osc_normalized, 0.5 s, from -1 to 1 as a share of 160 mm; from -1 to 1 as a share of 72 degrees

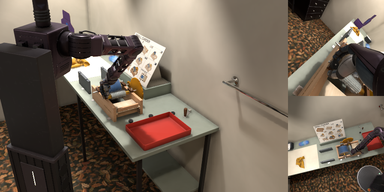R 468 -40 127, 0 0 -100, 55 84 0, 37, tips 13 14 105, 20 65 106, 5 64 105, -9 34 56, -18 33 50. Base. Camera -933 -845 963, 82 32 -47, 37 -93 1

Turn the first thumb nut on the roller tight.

[0.004, -0.007, 0.001, -0.001, -0.006, 0.722, 0.08, 0.000, 0.000, 0.000, 0.000, 0.000, 0.000, 0.000, 0.000, 0.000, 0.000, 0.000, 0.000, 0.000, 0.000, 0.000, 0.000, 0.000, 0.000]
